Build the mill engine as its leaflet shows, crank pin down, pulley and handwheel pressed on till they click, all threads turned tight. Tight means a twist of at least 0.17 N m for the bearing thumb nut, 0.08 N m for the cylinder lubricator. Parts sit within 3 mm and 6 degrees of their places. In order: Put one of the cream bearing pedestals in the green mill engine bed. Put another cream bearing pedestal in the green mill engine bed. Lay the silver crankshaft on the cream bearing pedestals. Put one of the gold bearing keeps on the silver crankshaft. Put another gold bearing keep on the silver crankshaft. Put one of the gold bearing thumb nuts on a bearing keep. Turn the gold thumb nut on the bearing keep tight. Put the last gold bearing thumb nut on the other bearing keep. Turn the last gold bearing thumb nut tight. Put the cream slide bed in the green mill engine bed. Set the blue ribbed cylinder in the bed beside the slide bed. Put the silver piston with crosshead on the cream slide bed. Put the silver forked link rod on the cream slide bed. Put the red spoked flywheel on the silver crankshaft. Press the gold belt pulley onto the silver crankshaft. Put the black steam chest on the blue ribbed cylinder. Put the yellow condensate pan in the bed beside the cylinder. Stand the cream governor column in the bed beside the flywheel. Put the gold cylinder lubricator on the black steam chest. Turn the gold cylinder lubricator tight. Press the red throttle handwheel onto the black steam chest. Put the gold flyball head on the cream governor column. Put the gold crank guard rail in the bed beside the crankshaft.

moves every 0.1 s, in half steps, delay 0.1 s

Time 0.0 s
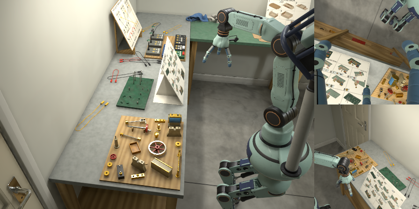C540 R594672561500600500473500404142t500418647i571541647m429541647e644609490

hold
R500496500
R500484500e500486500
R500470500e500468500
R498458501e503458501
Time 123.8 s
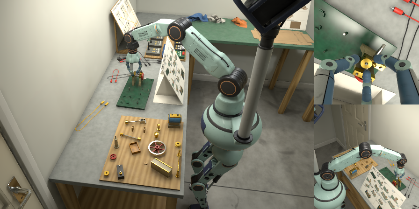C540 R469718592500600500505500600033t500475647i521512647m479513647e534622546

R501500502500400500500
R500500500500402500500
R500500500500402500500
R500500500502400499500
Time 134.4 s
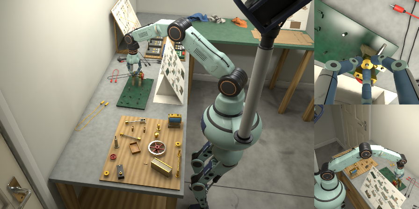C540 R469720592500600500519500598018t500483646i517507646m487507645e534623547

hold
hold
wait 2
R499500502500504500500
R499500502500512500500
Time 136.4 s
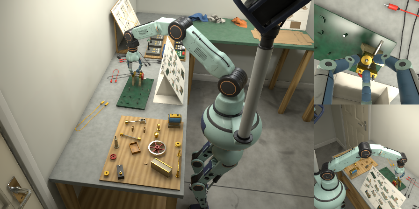C540 R469715592500600500527500596032t500476646i521511646m479511646e535621546

R500490500
hold
hold
R497492482500498500500t500498500i502501500m498501500
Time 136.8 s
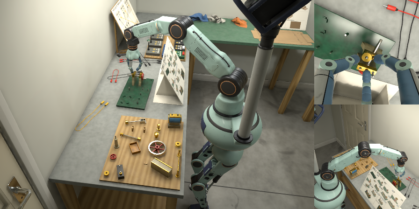C540 R469713592500600500527500596033t500476646i521512646m479512647e536620546

R496486462500496500500
R495484441500494500500
R493484427500490500500
R490484407500484500500
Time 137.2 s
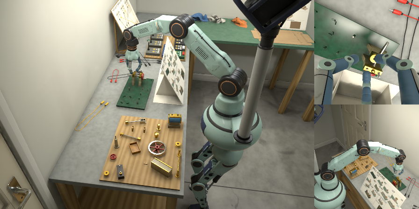C540 R468710585500600500524500597037t500474646i523513646m477513647e536616541

R488488393500482500500
R488490385500480500500
R487492381498478501500
R486496377498474499500
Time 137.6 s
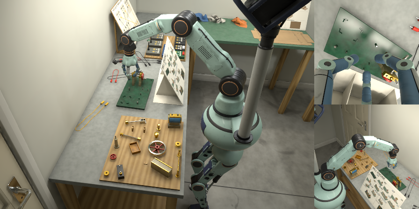C540 R466708563500600501511499599037t500474646i523513646m477513647e538607530

R489498379499472498500
R488498377500472500500
R487500379498470501500
R487502379498470501500
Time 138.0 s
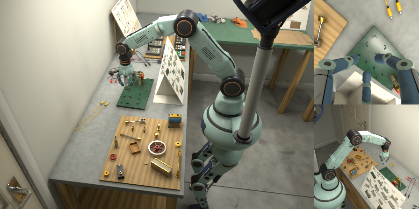C540 R463707536500600501490499600037t500474646i523513646m477513647e538603517

R487506379498470501500
R488506377498468501500
R489508379500468500500
R487508379500468500500
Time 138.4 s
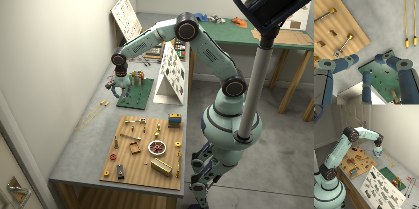C540 R460708505500600500464500593037t500474646i523513646m477513647e537603503

R487510379498468499500
R487510379498468501500
R488514377498468501500
R489514379498470501500
